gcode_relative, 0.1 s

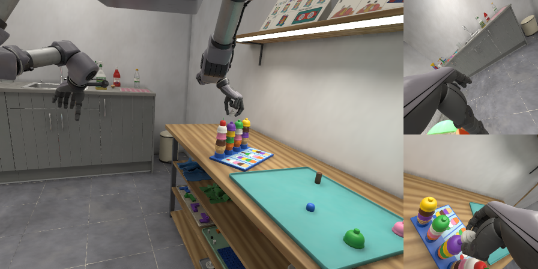R 557 -321 1003, 0 0 -100, -34 -94 0, 26, tips 15 24 124, 22 65 125, 5 65 125, -12 41 60, -27 39 55. L 312 333 1008, 9 22 -97, -76 -61 -21, 96, tips 15 12 123, 26 -105 124, 5 -106 125, -16 -106 122, -40 -102 103. Base. Camera -623 -117 1211, 96 -5 -27, -3 -100 8

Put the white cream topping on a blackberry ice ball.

T1 G91 G1 X0.3 Y0.1 Z-6.7 A0.0 B0.0 C0.0 S11.0
